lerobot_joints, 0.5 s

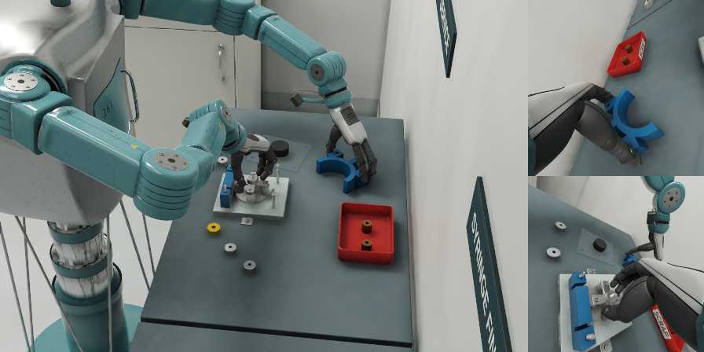R joints 86 28 -101 117 44 -57 59, 419 0 62, 0 0 -100, 72 70 0, 36, tips 15 22 124, 24 74 125, 6 71 125. L joints 80 25 -88 62 87 -43 -12, 623 114 32, 0 0 -100, -70 72 0, 96, tips 15 13 122, 21 -109 122, 4 -109 124. Torso joints 344. Base. Camera 600 -1296 1062, -9 79 -61, 99 12 0
{"right_j1.pos": 86.1, "right_j2.pos": 28.1, "right_j3.pos": -101.1, "right_j4.pos": 116.7, "right_j5.pos": 43.6, "right_j6.pos": -56.8, "right_j7.pos": 58.7, "right_grip.pos": 37, "right_thumb_x.pos": 14.9, "right_thumb_y.pos": 22.1, "right_thumb_z.pos": 124.2, "right_index_x.pos": 23.9, "right_index_y.pos": 74.3, "right_index_z.pos": 125.2, "right_middle_x.pos": 6.5, "right_middle_y.pos": 71.3, "right_middle_z.pos": 125.0, "left_j1.pos": 79.5, "left_j2.pos": 25.4, "left_j3.pos": -87.9, "left_j4.pos": 62.4, "left_j5.pos": 86.5, "left_j6.pos": -42.6, "left_j7.pos": -11.6, "left_grip.pos": 100, "left_thumb_x.pos": 14.9, "left_thumb_y.pos": 12.8, "left_thumb_z.pos": 122.3, "left_index_x.pos": 21.0, "left_index_y.pos": -109.3, "left_index_z.pos": 122.1, "left_middle_x.pos": 4.0, "left_middle_y.pos": -108.6, "left_middle_z.pos": 123.6, "t1.pos": 343.7, "forward.pos": 0.0, "left.pos": 0.0, "turn_left.pos": 0.0}

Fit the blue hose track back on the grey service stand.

{"right_j1.pos": 88.1, "right_j2.pos": 28.8, "right_j3.pos": -99.9, "right_j4.pos": 118.1, "right_j5.pos": 46.7, "right_j6.pos": -57.6, "right_j7.pos": 57.6, "right_grip.pos": 37, "right_thumb_x.pos": 15.0, "right_thumb_y.pos": 21.8, "right_thumb_z.pos": 124.2, "right_index_x.pos": 23.9, "right_index_y.pos": 72.2, "right_index_z.pos": 125.2, "right_middle_x.pos": 6.5, "right_middle_y.pos": 71.8, "right_middle_z.pos": 125.1, "left_j1.pos": 79.7, "left_j2.pos": 25.5, "left_j3.pos": -87.8, "left_j4.pos": 62.7, "left_j5.pos": 86.5, "left_j6.pos": -42.8, "left_j7.pos": -11.4, "left_grip.pos": 96, "left_thumb_x.pos": 15.0, "left_thumb_y.pos": -4.3, "left_thumb_z.pos": 125.7, "left_index_x.pos": 20.3, "left_index_y.pos": -96.7, "left_index_z.pos": 125.9, "left_middle_x.pos": 4.1, "left_middle_y.pos": -101.6, "left_middle_z.pos": 124.6, "t1.pos": 343.7, "forward.pos": 0.0, "left.pos": 0.0, "turn_left.pos": 0.0}
